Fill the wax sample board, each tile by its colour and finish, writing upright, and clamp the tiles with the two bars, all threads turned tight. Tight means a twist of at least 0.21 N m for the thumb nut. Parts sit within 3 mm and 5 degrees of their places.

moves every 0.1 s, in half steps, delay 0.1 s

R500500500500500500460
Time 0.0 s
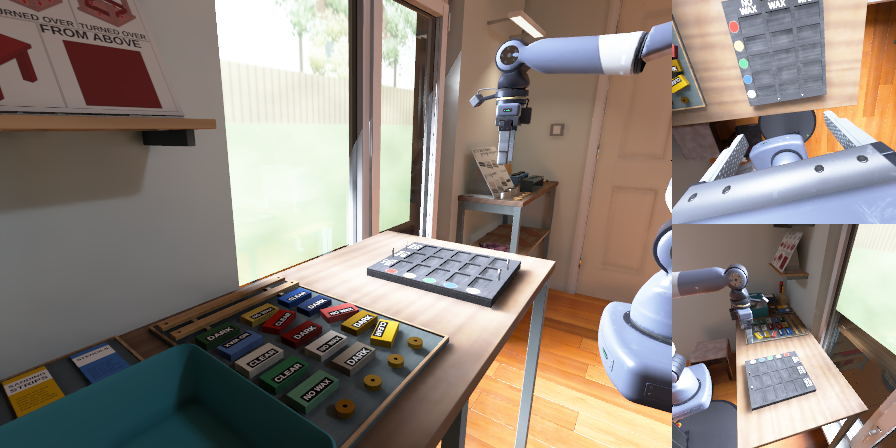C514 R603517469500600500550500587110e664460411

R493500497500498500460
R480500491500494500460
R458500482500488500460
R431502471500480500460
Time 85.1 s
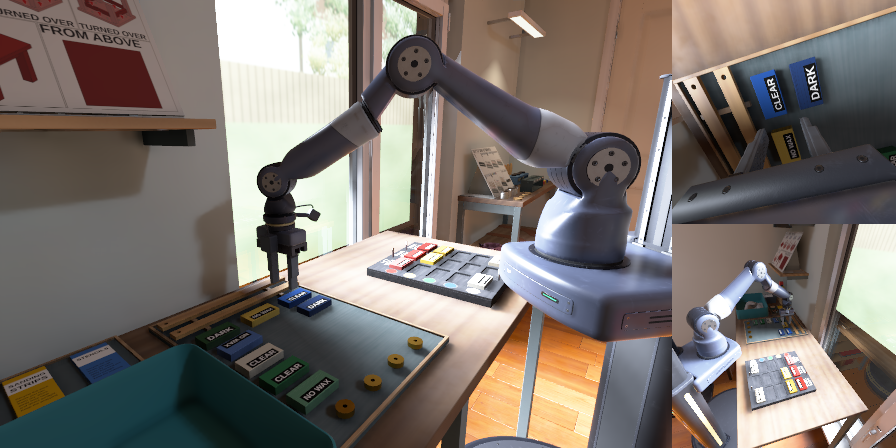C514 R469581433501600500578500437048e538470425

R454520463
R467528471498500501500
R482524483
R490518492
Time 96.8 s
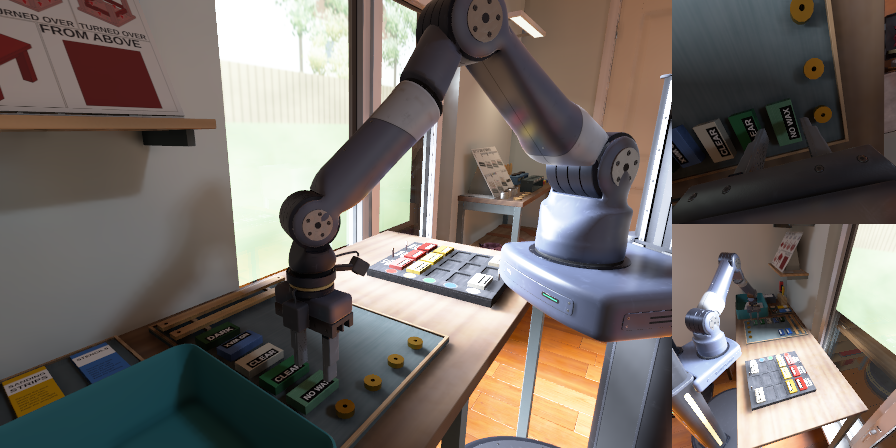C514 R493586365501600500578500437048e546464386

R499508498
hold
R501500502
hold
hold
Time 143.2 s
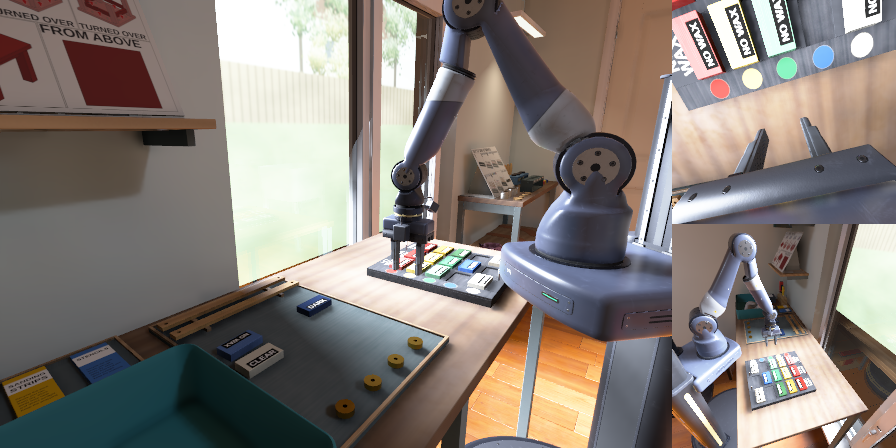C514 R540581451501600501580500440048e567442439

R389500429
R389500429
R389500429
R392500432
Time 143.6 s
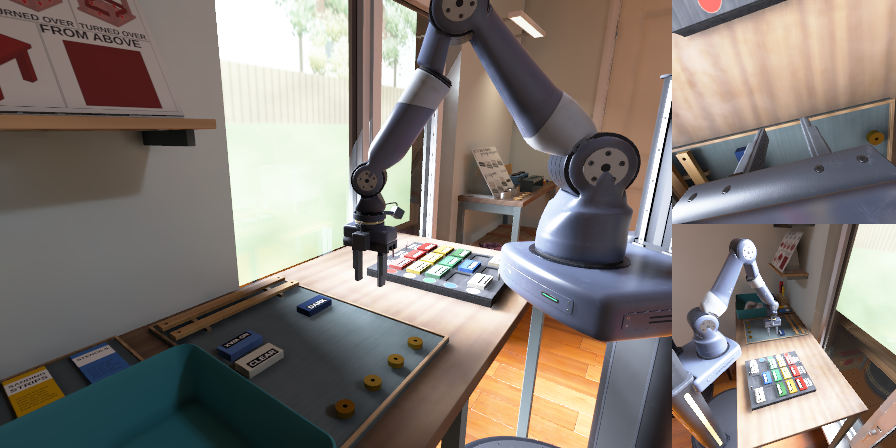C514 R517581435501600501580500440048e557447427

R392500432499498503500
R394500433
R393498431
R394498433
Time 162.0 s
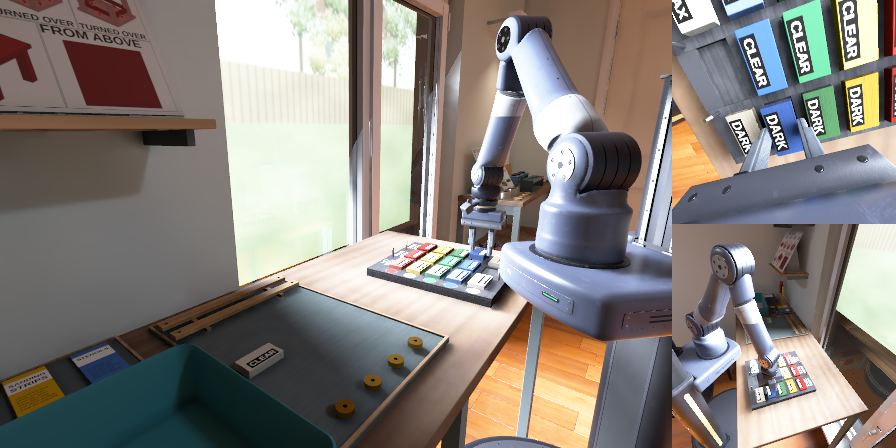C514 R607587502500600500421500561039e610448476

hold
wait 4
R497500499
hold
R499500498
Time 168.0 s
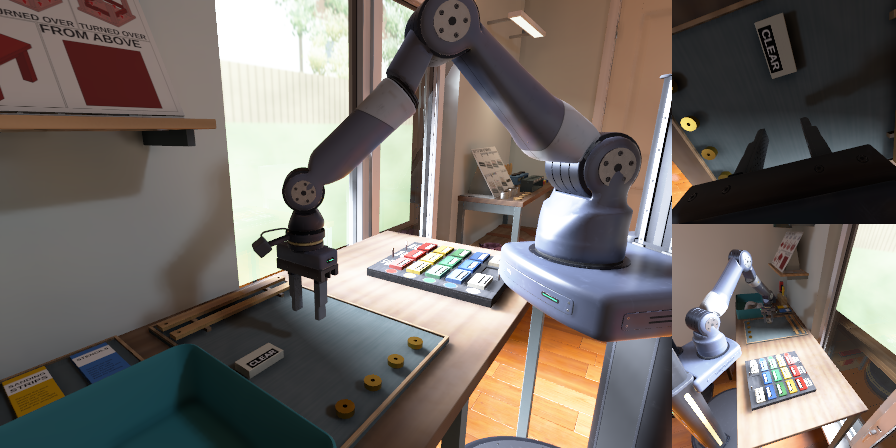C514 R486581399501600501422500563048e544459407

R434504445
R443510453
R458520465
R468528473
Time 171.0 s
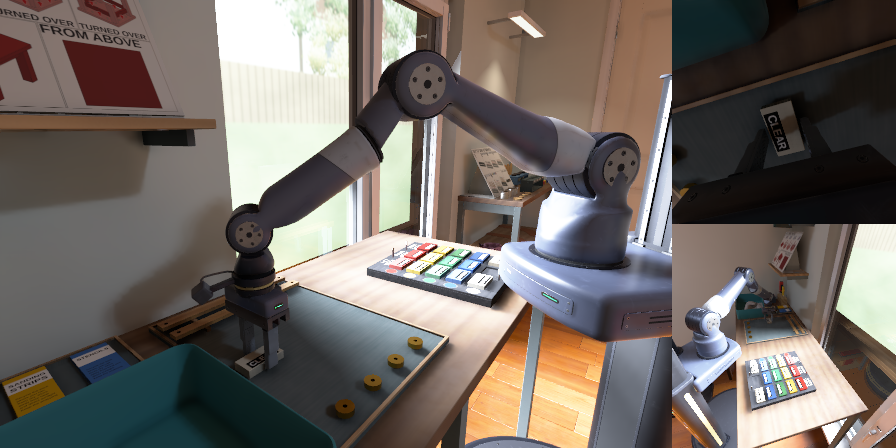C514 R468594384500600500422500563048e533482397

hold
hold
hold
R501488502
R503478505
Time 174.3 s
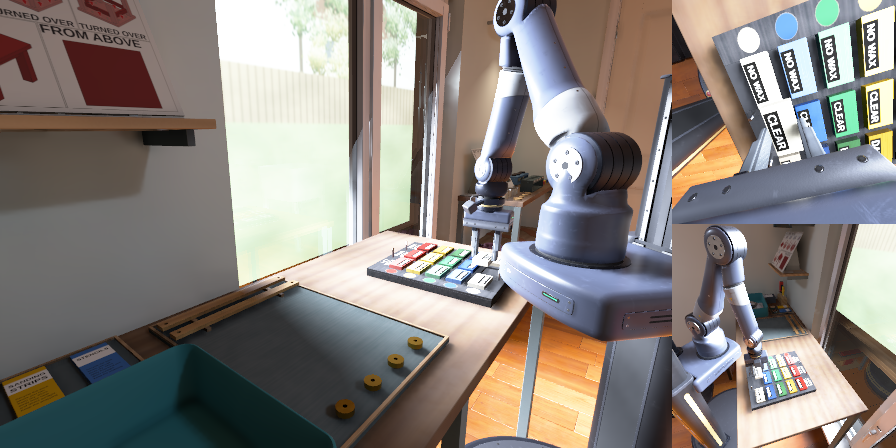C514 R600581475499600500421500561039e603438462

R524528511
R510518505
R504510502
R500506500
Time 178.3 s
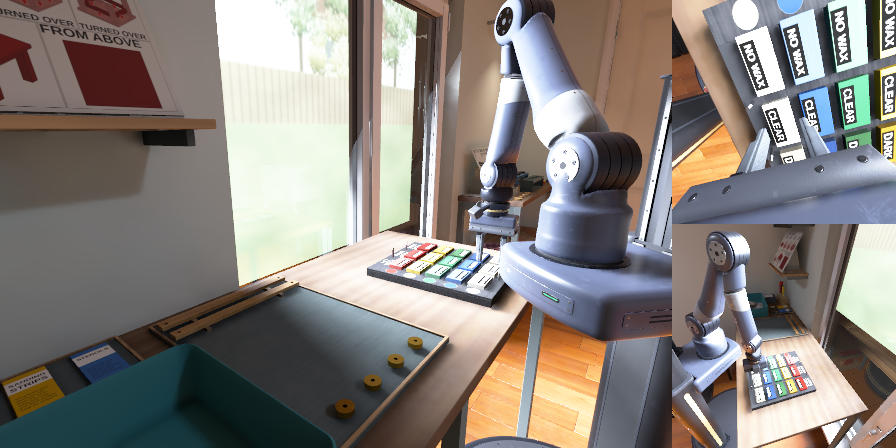C514 R601582476500600501421500561045e604440465

R411488484
R390496481500500500489
R375500476
R372500476
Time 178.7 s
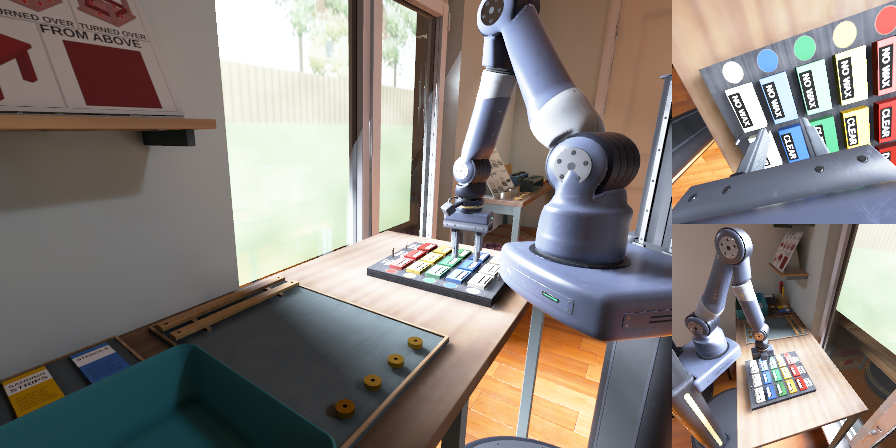C514 R582581473501600501421500561041e593439459

R370500477499502503500
R369500475
R372500476
R372500476
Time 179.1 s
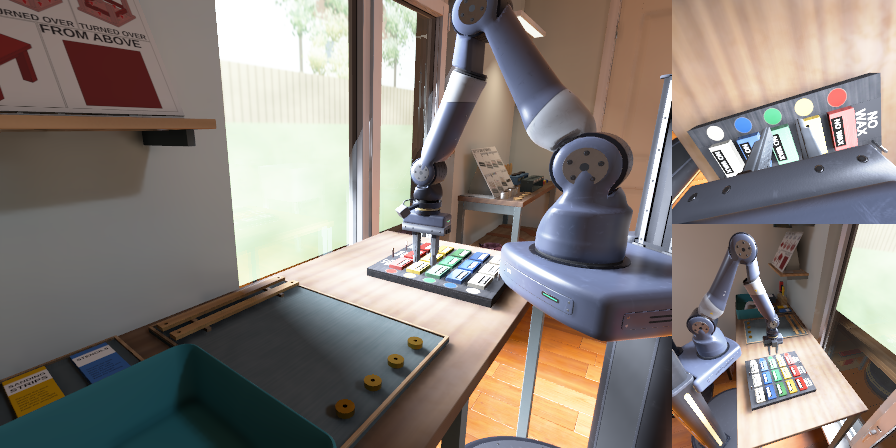C514 R554581467500600501421500562034e576441450

R372500476
R370500477
R373500477
R370500477498502501500
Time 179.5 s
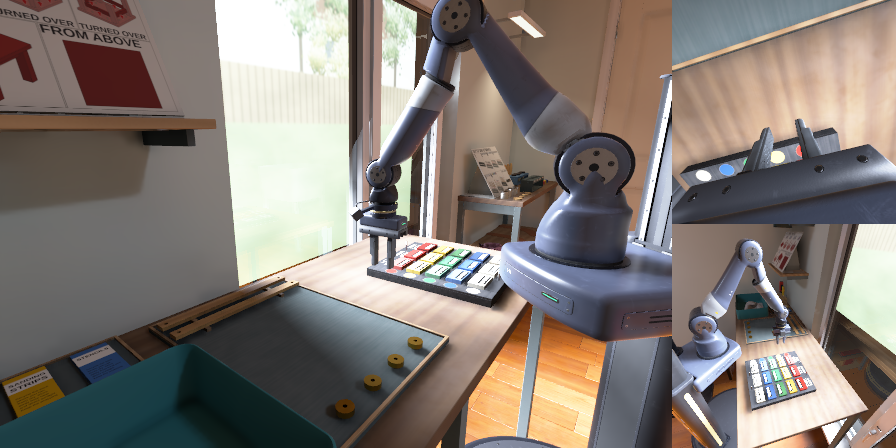C514 R526581462500600500421500562034e563447443

R370498477
R375498476
R375500476
R376500478
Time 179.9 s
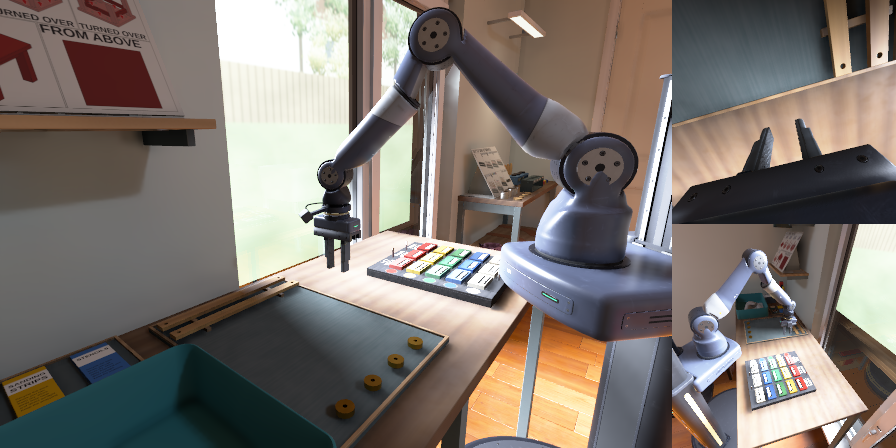C514 R498581456501600500422501562034e551456438

R384500480
R400500482501502502500
R414502484
R427508487
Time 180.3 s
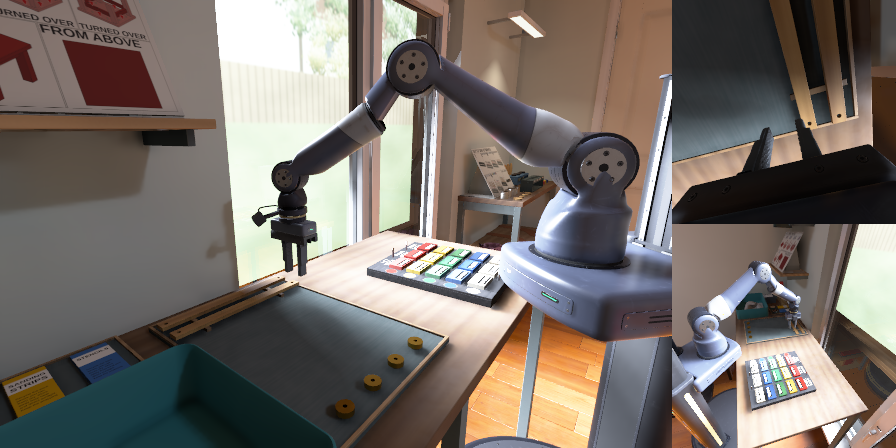C514 R473581452501600500422500563034e540470435

R446518490
R461524492
R476522496
R487518499
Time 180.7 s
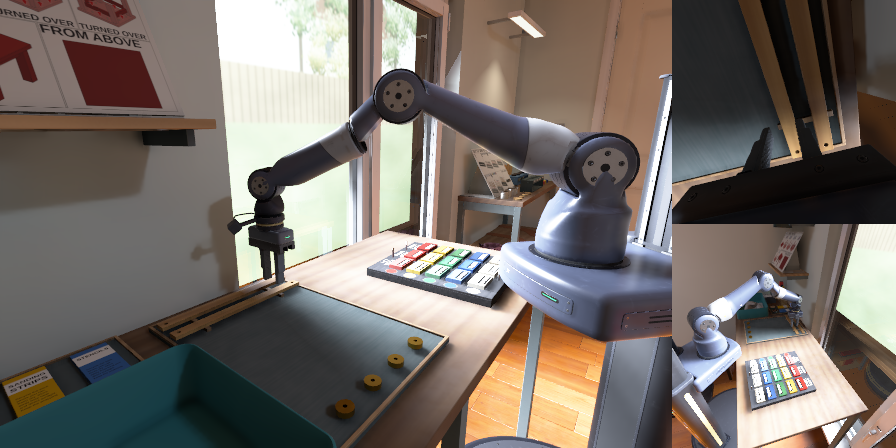C514 R462585450500600500422500563034e534482433

R494510499
R500504500
hold
hold
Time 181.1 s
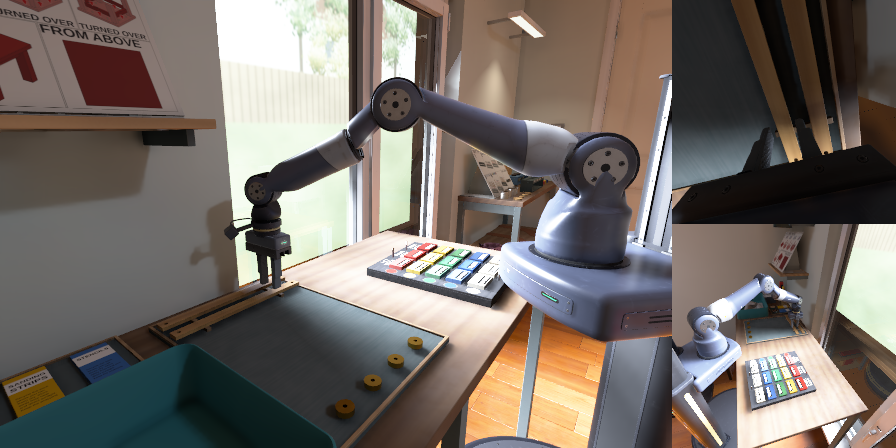C514 R461588449500600500422500563034e532486433

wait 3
R504498500
hold
R503498501
hold
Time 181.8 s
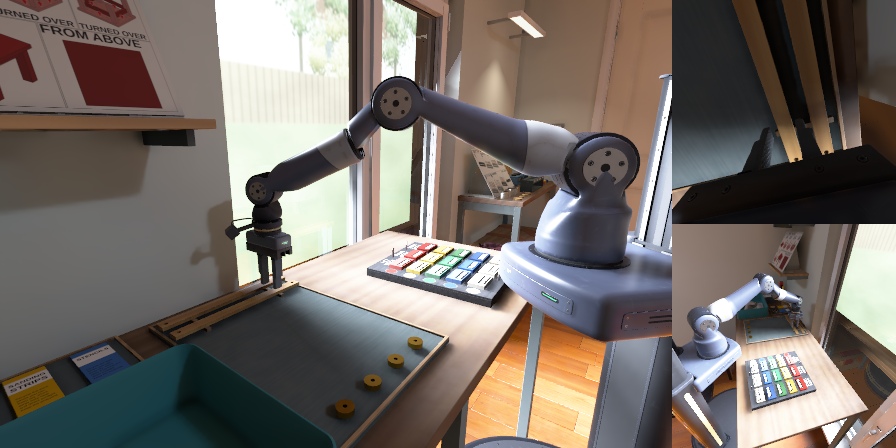C514 R461588449500600500422500563034e533486433

hold
R502508499
R500516500
R500520500
R500518500
R502514499
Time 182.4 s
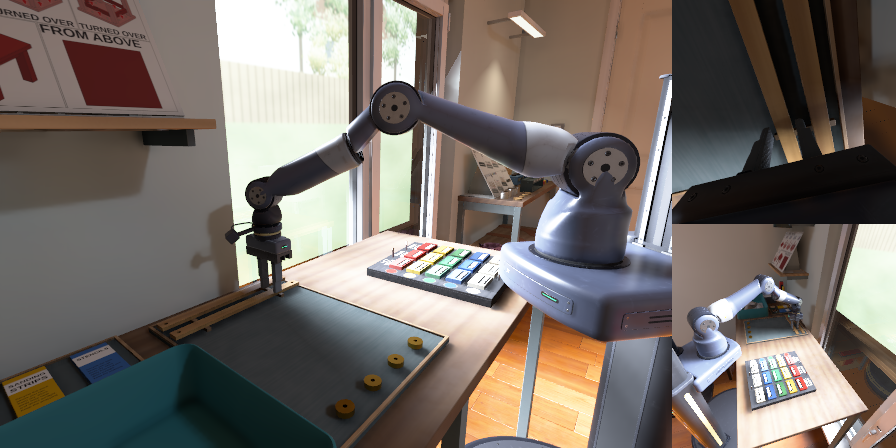C514 R461591449500600500422500563034e532488433

R503508501
R501502502
hold
hold
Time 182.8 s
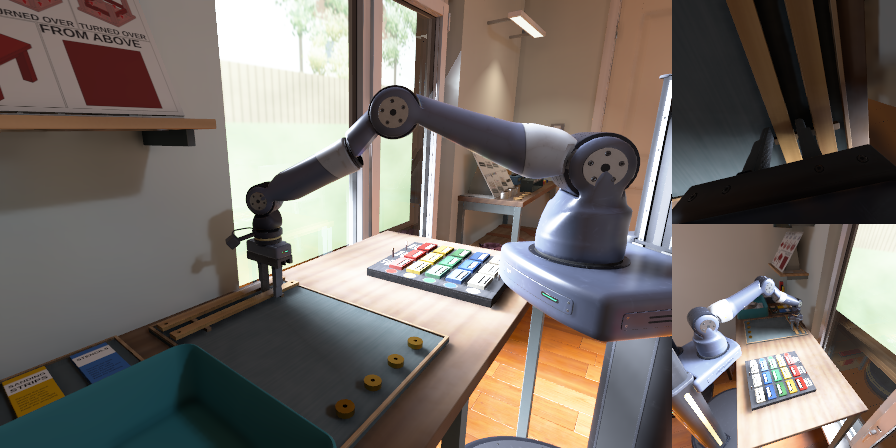C514 R461593450500600500422500563034e531490433

R502498499500500500480
hold
hold
hold
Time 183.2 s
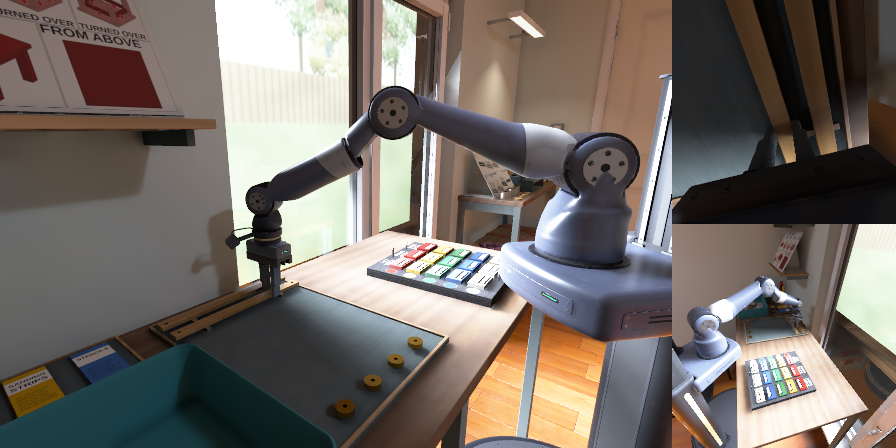C514 R461593449500600500422500563024e531490433

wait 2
R503490501
R506478501500502500500
R518460505500506500500
R537446509500510500500
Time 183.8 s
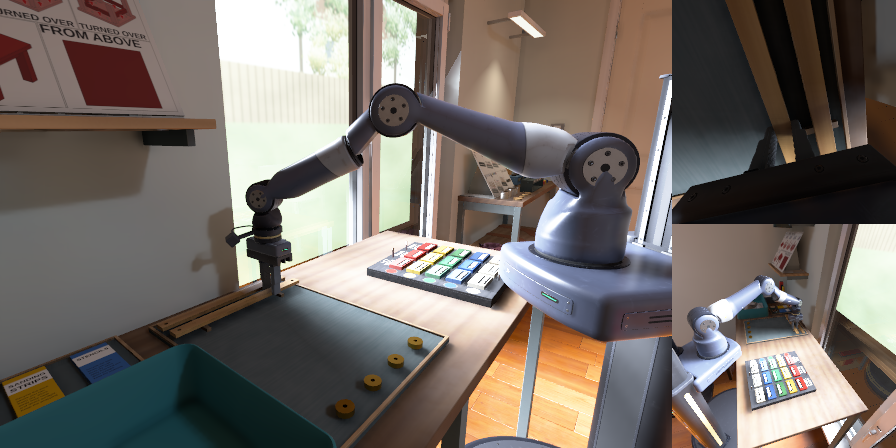C514 R461591450500600500423500563023e532488433

R564440518498520501500
R590448525500526500500
R608464530500532500500
R618482531500536500500
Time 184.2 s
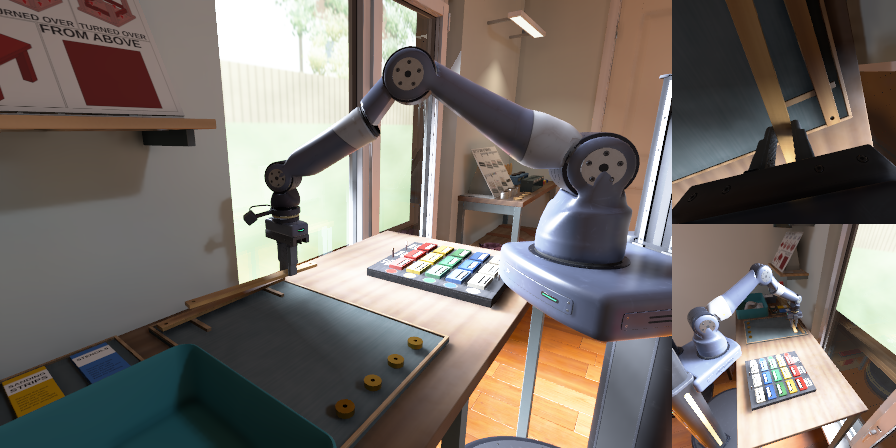C514 R474580454499600500432499573023e540470435

R622494533499538498500
R623496535499536498500
R623498535499538498500
R623498535500538500500
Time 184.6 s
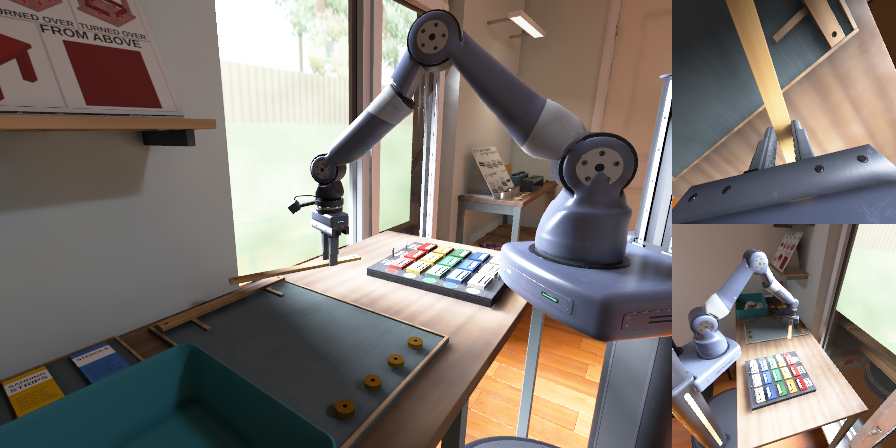C514 R500578461499600500455500589023e553455440

R622500533500536500500
R624500534500538500500
R623498535501538497500
R620498534501536497500
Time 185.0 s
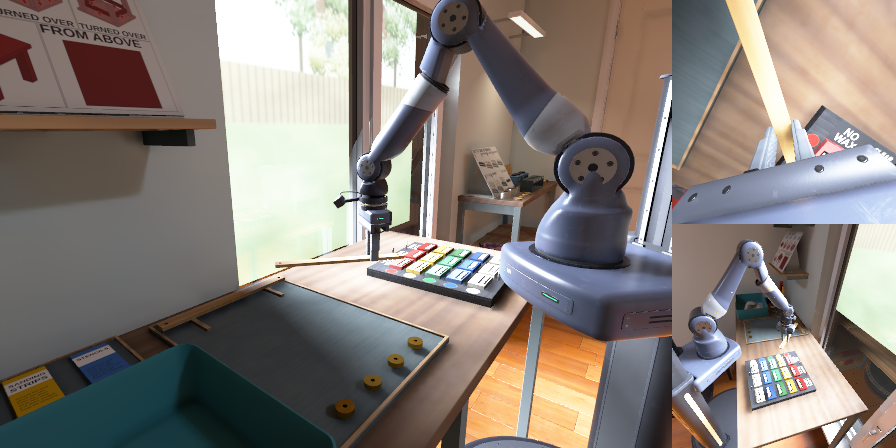C514 R527578469499600500483500599023e565446446

R623500535500536500500
R623500535500538500500
R620498534502538499500
R623500535501538497500
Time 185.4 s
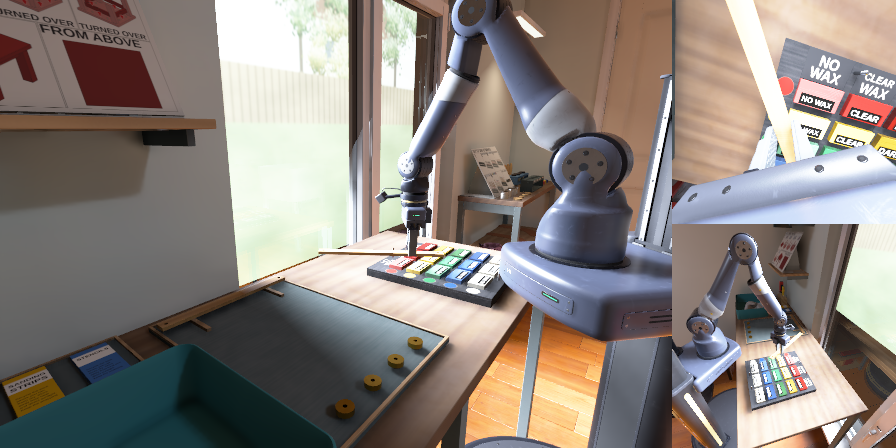C514 R553577476499600500511501599023e578441452

R618500535499536498500
R618500535500536500500
R606498531502532499500
R594498527501528497500
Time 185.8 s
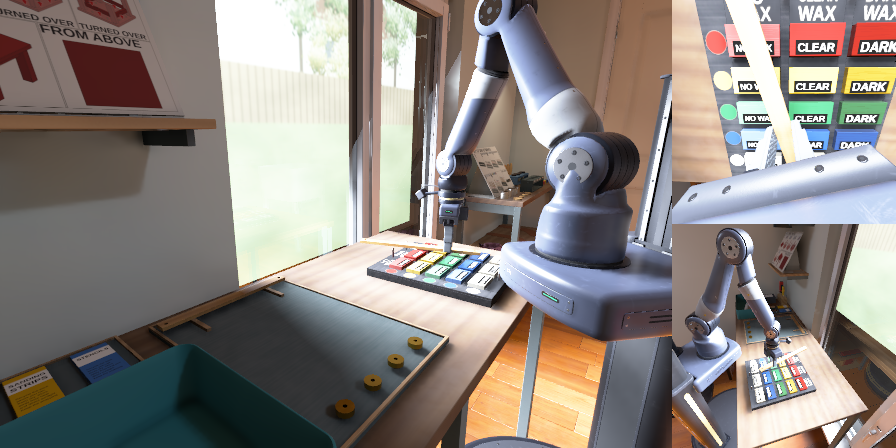C514 R580578484499600499539501592023e593439459

R580500524501524497500
R566502521502520499500
R551508517502516499500
R536514512500512500500
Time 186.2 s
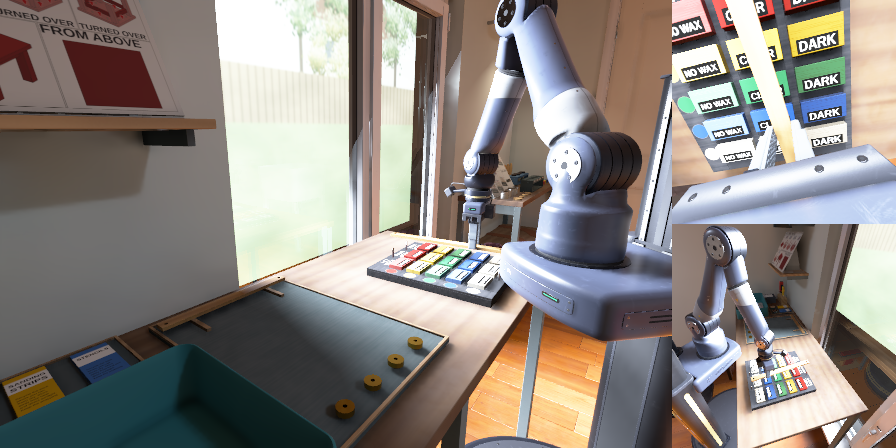C514 R598578489499600500556500583023e605439463

R522516507500506500500
R512514504500504500500
R503510501
R500506500
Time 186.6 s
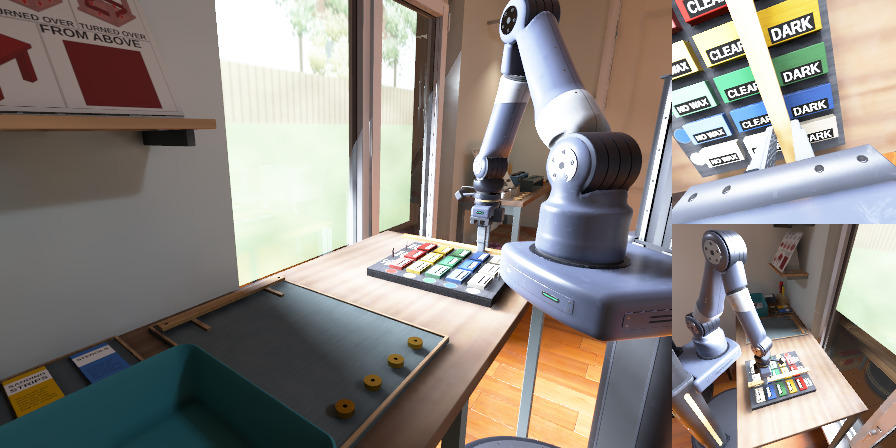C514 R604581491499600500561501579023e608441467

hold
hold
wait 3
R497500499
hold
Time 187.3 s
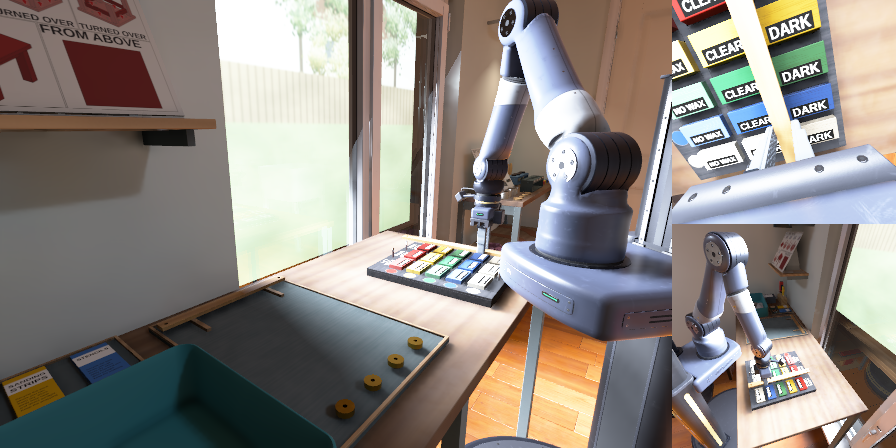C514 R604582491499600500561500579023e608442468

R497500499
hold
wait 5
R501502497
R501504497
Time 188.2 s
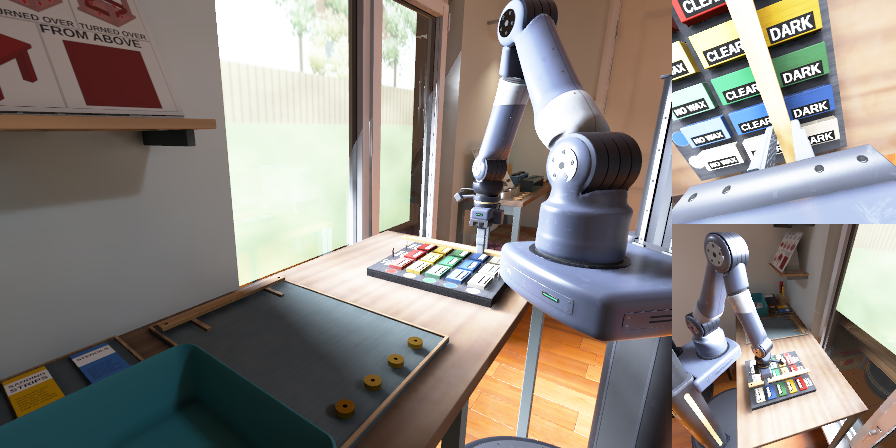C514 R603582491499600500561500579023e608442468

R500504500
R500506500
R500506500
R500506500
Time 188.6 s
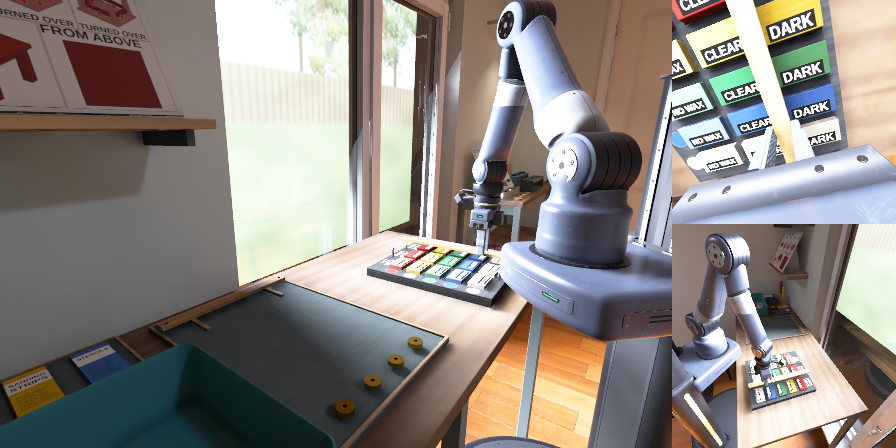C514 R603583491499600500561501579023e608443469

R499506498
R499504498
hold
hold
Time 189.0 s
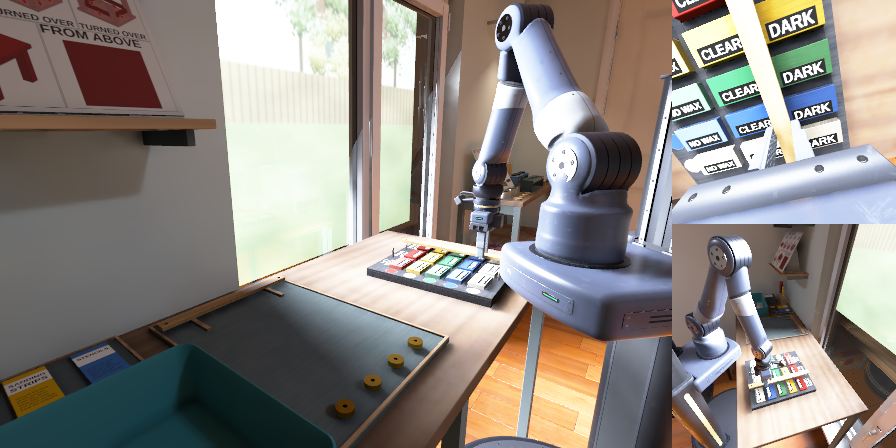C514 R603584491499600500561500579023e607444470

R500504500
R500510500
R500512500
R500510500
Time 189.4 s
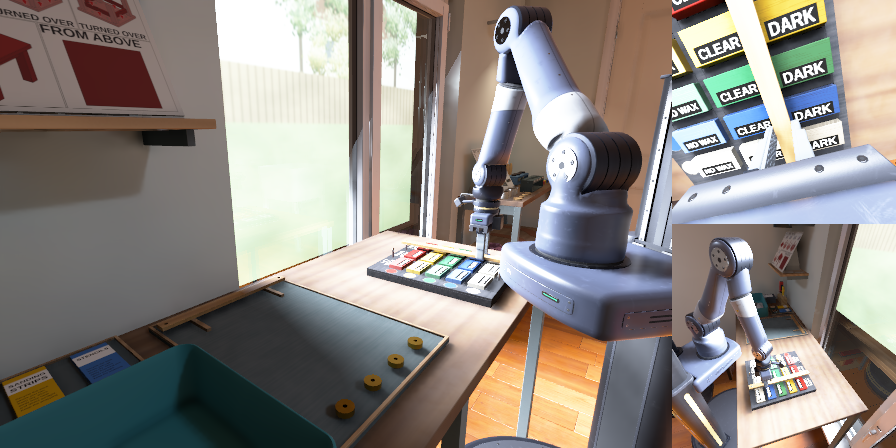C514 R603586491499600500561501579023e607445471

R500508500
R499506498
R499504498
R499502498
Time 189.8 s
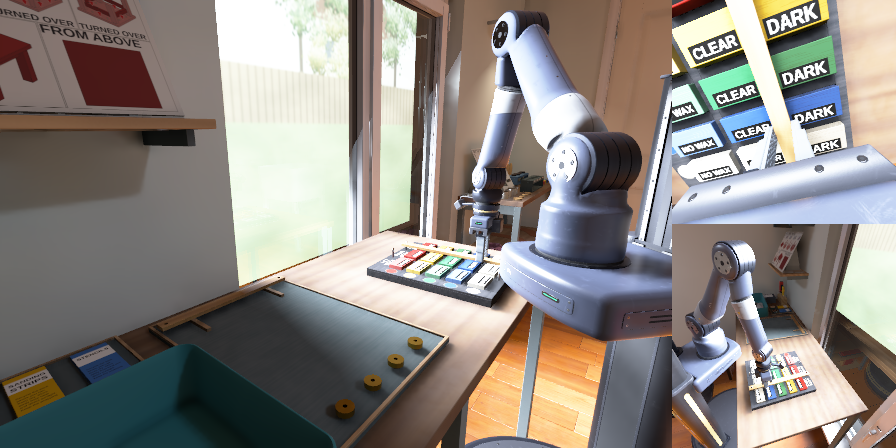C514 R603588491499600500561500579023e607446473

hold
R500500500
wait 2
R499500498502498499510
R499500498502498499506
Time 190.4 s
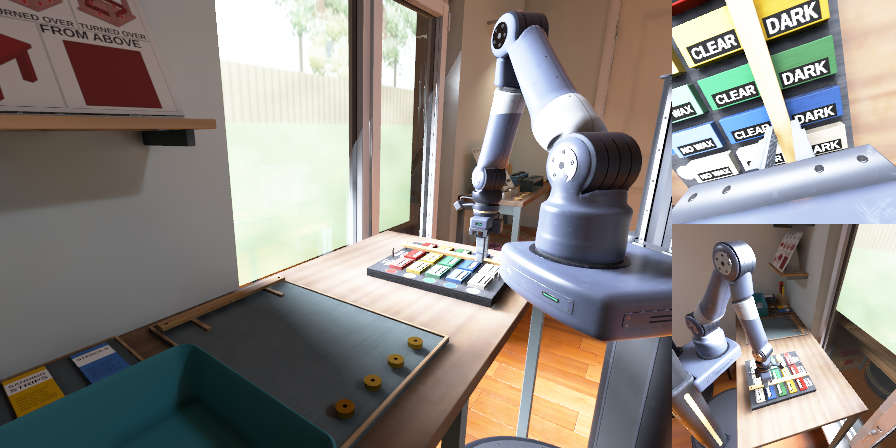C514 R603588491500600500561500579024e607447474

R500500500500500500500
hold
hold
R499498498
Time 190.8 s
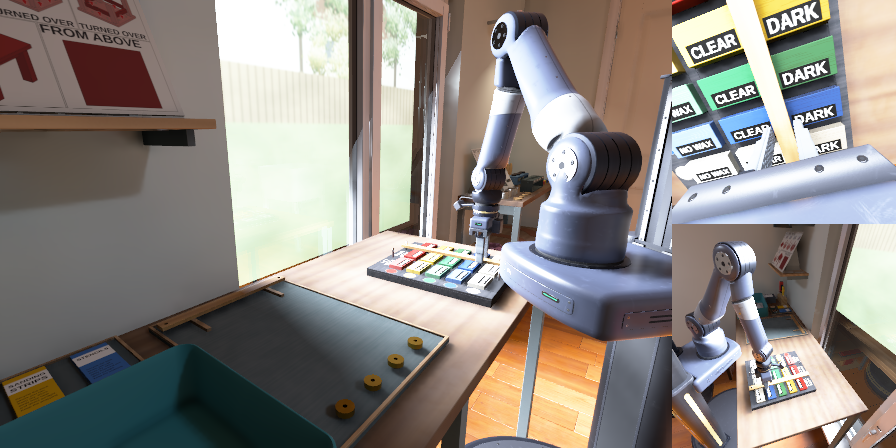C514 R603588491500600500561500579029e606447474

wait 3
R500492500
R499484498
R495474496500498500500
R487468494500496500505
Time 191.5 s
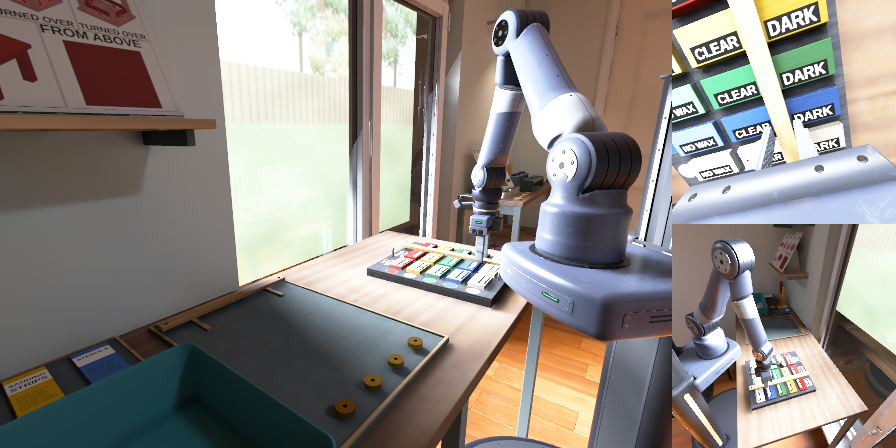C514 R603586491500600500561500579029e607445472

R464472492500490500500
R439484487500482500500
R409492481500474500500
R389498476500468500500
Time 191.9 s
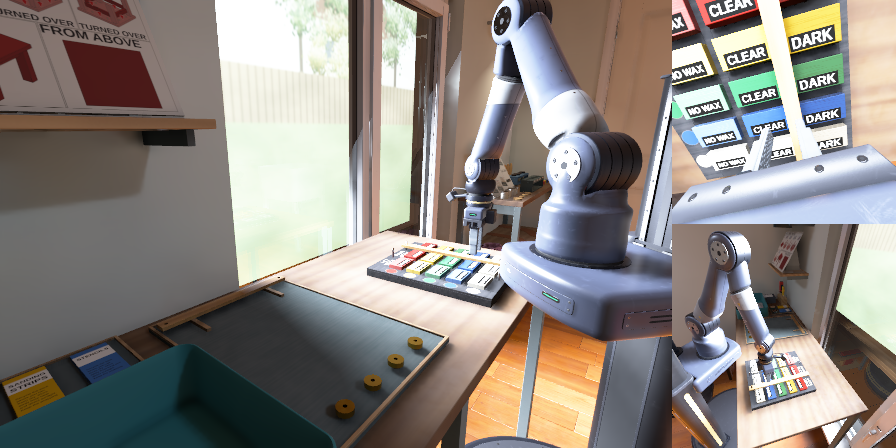C514 R596581489500600500554500584034e602441466

R380500473500466500500
R377500472498464501500
R376500473499464503500
R378500474499464503500
